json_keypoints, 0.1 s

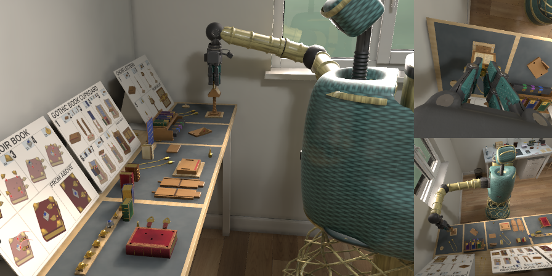R 743 -501 175, 1 0 -100, -13 99 0, 15. Base. Camera -57 1329 658, 39 -85 -36, -91 -42 -1
{"arm": {"points": [741.4, -501.1, 294.9, 745.2, -517.9, 174.8, 740.7, -483.5, 174.9]}, "base": [0.0, 0.0, 0.000]}

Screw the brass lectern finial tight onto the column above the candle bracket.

{"arm": {"points": [742.7, -501.5, 295.2, 744.9, -511.1, 175.2, 743.4, -491.2, 175.2]}}
